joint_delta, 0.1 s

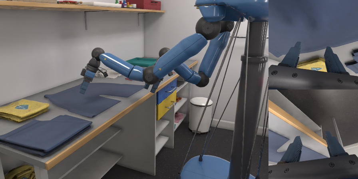R joints -50 17 114 0 -105 -11, 404 172 875, 29 34 -90, -86 50 -9, 60. L joints 12 42 73 -12 -91 25, 719 400 889, 35 29 -89, -64 77 0, 60. Torso joints 564. Base. Camera -178 1361 1273, 48 -83 -29, -87 -50 -2

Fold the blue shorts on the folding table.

R500501499500500500500 L500501498500501500500 B496543472
